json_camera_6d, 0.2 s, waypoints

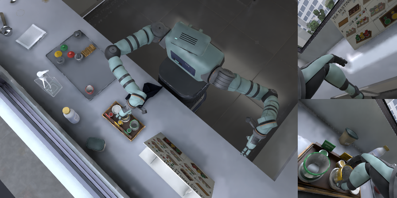R -141 102 1458, -2 34 94, -89 42 -17, 43, tips 13 12 105, 18 66 105, 3 68 105. L 524 254 1337, -2 33 94, 40 -86 32, 81, tips 13 10 103, 18 -89 104, 3 -89 105. Base. Camera 1479, 2 -34 -94
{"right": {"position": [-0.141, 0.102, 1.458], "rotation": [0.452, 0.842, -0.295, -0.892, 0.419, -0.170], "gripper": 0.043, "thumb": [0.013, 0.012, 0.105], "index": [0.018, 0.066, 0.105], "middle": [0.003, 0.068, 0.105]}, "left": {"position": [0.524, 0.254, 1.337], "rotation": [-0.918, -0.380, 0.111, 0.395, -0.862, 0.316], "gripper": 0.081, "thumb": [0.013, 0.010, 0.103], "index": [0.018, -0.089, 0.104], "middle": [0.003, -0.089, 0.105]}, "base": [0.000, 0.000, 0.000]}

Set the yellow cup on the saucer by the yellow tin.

{"right": {"position": [-0.141, 0.105, 1.467], "rotation": [0.443, 0.847, -0.293, -0.896, 0.410, -0.169], "gripper": 0.028, "thumb": [0.013, 0.023, 0.103], "index": [0.017, 0.061, 0.105], "middle": [0.003, 0.062, 0.104]}, "left": {"position": [0.524, 0.254, 1.337], "rotation": [-0.917, -0.380, 0.118, 0.397, -0.861, 0.318], "gripper": 0.081, "thumb": [0.013, 0.010, 0.103], "index": [0.018, -0.089, 0.104], "middle": [0.003, -0.089, 0.105]}, "base": [0.000, 0.001, 0.000]}
